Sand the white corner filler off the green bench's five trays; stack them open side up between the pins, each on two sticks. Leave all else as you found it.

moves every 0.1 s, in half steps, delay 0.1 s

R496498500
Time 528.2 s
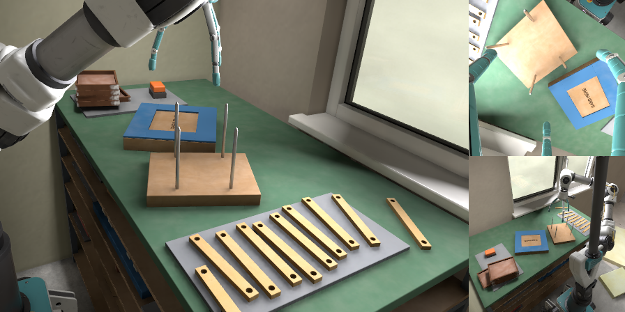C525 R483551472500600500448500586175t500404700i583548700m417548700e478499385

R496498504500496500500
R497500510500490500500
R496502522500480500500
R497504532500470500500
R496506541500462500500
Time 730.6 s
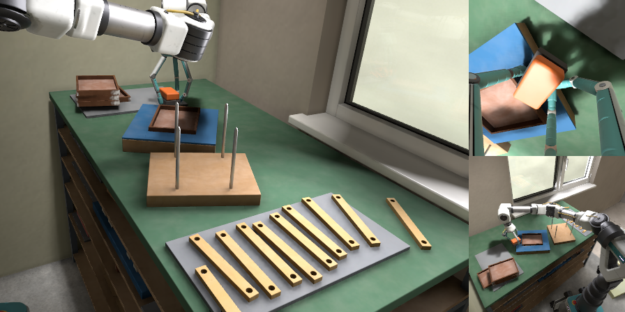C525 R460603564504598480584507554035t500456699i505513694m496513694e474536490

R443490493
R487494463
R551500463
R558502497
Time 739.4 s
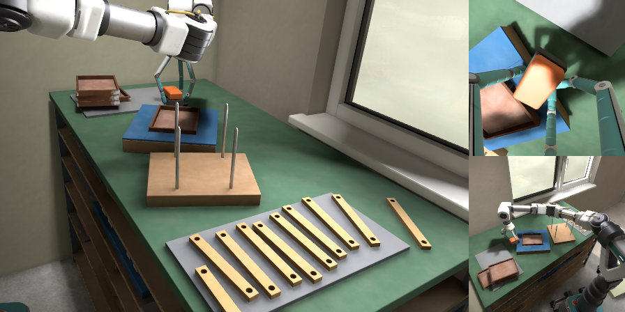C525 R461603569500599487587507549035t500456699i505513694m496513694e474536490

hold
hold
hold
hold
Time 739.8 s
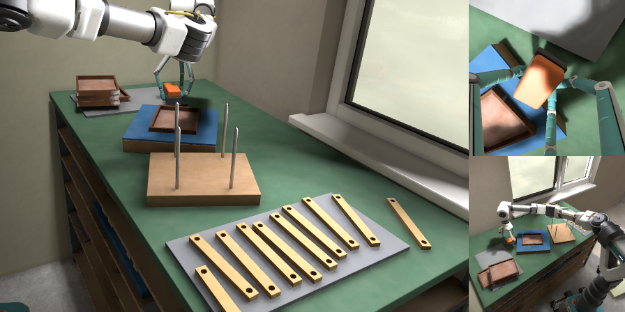C525 R459602574497600492590507544035t500456699i505513694m496513694e473536491

R498496496
R499496490496494496500
R504496476485484491500
R507496467477476488500
R507496467475474488500
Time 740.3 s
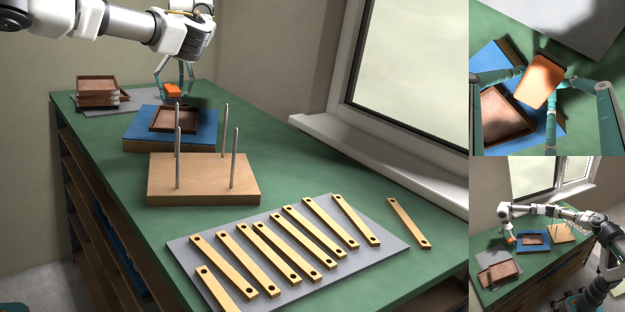C525 R460602572500599488588506548035t500456699i505513694m496513694e473536491

R503494466481480490500
R496494456
R504496455496494496500
R529502463
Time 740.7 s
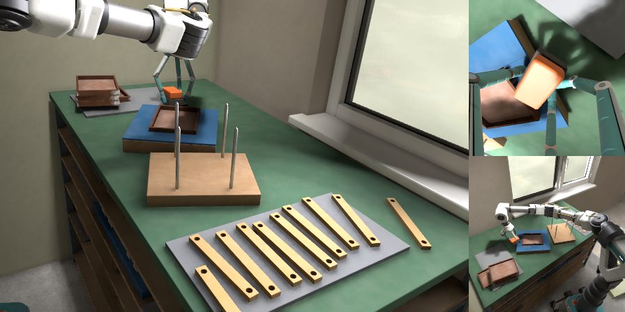C525 R461602566507597478582507556035t500456699i505513694m496513694e471535493

R531504489
R505500516
R480494518
R468490499
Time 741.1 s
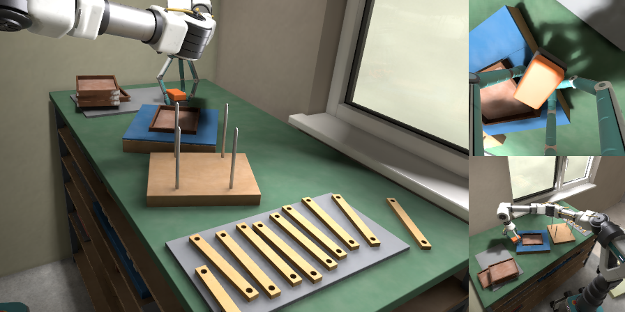C525 R464603565507597478582507557035t500456699i505513694m496513694e474535491

R486494479
R517500470
R527502490504506504500
R511502515511514507500
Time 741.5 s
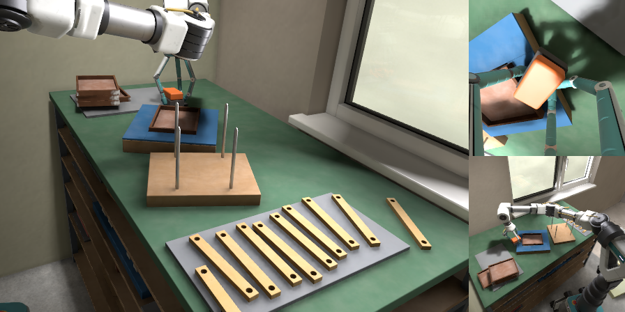C525 R462602564507597479582507557035t500457699i506513694m497513694e474535491

R491498537519520510500
R473492557525524514500
R469492553523522512500
R479492534
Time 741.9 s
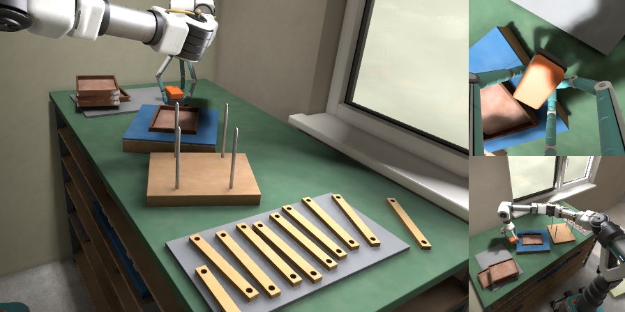C525 R461603570499599488588507548035t500456699i505513694m496513694e474535490

hold
hold
hold
hold
